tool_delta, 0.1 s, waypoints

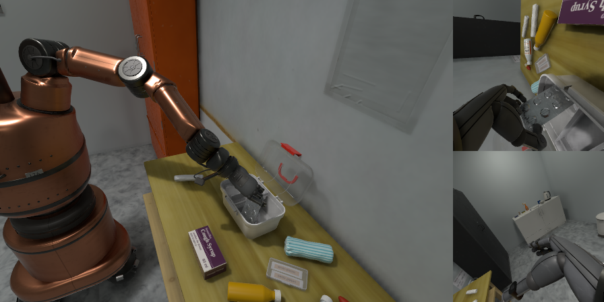R -517 229 287, 93 29 -24, -28 11 -95, 81, tips 13 -10 103, 18 89 104, 3 90 105, -11 90 102. L 103 466 491, 55 76 36, -55 1 83, 31, tips 13 -10 92, 13 -70 92, 5 -37 55, -8 -35 49. Camera 589, 2 54 84, 100 -3 0

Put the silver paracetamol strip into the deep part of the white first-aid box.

R500500499 L515500518500500500485t499496499i501505499m500500500r500500501
